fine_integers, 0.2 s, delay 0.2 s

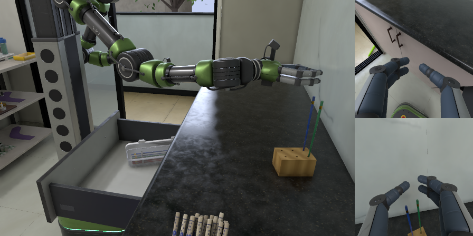R 861 -551 515, 96 -27 -3, -27 -96 -3, 17, tips 0 -18 146, 12 16 147, -12 16 147. L 420 217 248, 69 32 -64, 42 -91 0, 20, tips 0 20 145, 12 -18 147, -12 -18 147. Base. Camera 557 -1309 727, -8 91 -42, 100 8 -1
86138,-55056,51542,21181,-3228,20637,1660,0,-1750,14569,1151,1639,14708,-1152,1600,14691,42009,21703,24758,-26292,-5800,-12209,2017,0,1951,14498,1151,-1775,14693,-1152,-1778,14675,0,0,0

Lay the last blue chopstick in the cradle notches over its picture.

87653,-52308,45374,20694,-3021,20994,1732,0,-1789,14567,1151,1690,14706,-1152,1636,14688,42019,21711,24748,-26294,-5801,-12207,1973,0,1958,14495,1151,-1764,14697,-1152,-1767,14680,0,-10,3
